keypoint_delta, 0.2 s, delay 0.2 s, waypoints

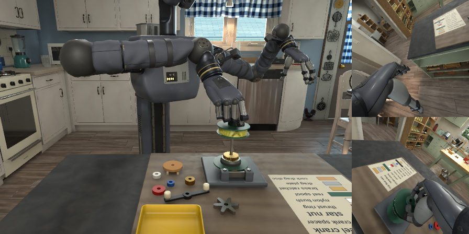R 150 199 596, 16 98 7, 38 0 -93, 12, tips 18 27 107, 18 64 108, 7 44 66, -10 41 59, -21 41 54. L 499 131 1004, 0 100 0, -51 0 86, 96, tips 15 12 123, 21 -106 124, 4 -106 125, -13 -107 122, -28 -104 102. Base. Camera 344, 0 28 96, 100 0 0

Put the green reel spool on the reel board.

R505447483505500489495500511t500510496i502489494m500501497r500500499l500501497 L500501500 B500500501
